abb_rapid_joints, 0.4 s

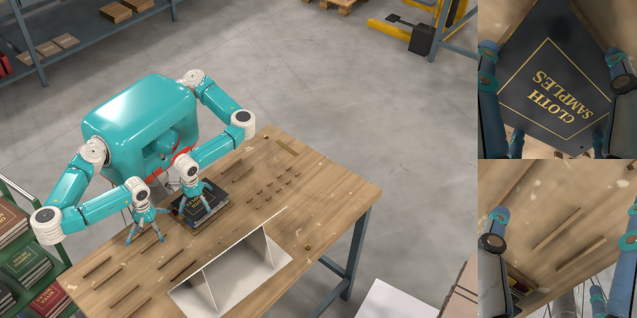R joints 68 80 -61 142 93 -86 -100, 299 -274 93, 2 0 -100, -100 4 -2, 126, tips 0 -73 123, 95 0 110, 0 72 124, -96 0 109. L joints 90 10 -73 93 -92 95 -84, 329 -57 68, -1 10 -100, -100 8 2, 126, tips 0 72 123, 82 0 118, 0 -71 123, -76 0 121. Torso joints 426. Base. Camera 1271 -843 1494, -47 53 -71, 77 64 -4
T_ROB_R: MoveAbsJ [67.8,80.3,-60.5,142.4,92.6,-86.4,-100.0], vmax, fine, tool0;
T_ROB_R: g_MoveTo 126.1;
T_ROB_R: Set_thumb [0.0,-72.5,123.4];
T_ROB_R: Set_index [95.2,0.0,109.6];
T_ROB_R: Set_middle [0.0,72.3,123.6];
T_ROB_R: Set_ring [-96.0,0.0,108.6];
T_ROB_L: MoveAbsJ [90.2,10.1,-73.3,93.3,-92.2,95.4,-84.3], vmax, fine, tool0;
T_ROB_L: g_MoveTo 126.1;
T_ROB_L: Set_thumb [0.0,72.2,123.1];
T_ROB_L: Set_index [81.8,0.0,118.4];
T_ROB_L: Set_middle [0.0,-71.4,123.4];
T_ROB_L: Set_ring [-76.4,0.0,121.1];
Set_torso [426.2];
Set_base [0.0,0.0,0.0];

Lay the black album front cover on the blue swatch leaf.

T_ROB_R: Set_thumb [0.0,-72.3,123.4];
T_ROB_R: Set_index [96.4,0.0,108.1];
T_ROB_R: Set_middle [0.0,71.6,123.7];
T_ROB_R: Set_ring [-95.4,0.0,109.2];
T_ROB_L: MoveAbsJ [89.3,9.8,-74.3,93.2,-93.2,94.7,-84.3], vmax, fine, tool0;
T_ROB_L: g_MoveTo 115.6;
T_ROB_L: Set_thumb [0.0,42.0,127.9];
T_ROB_L: Set_index [77.1,0.0,120.9];
T_ROB_L: Set_middle [0.0,-26.9,127.0];
T_ROB_L: Set_ring [-76.7,0.0,121.0];
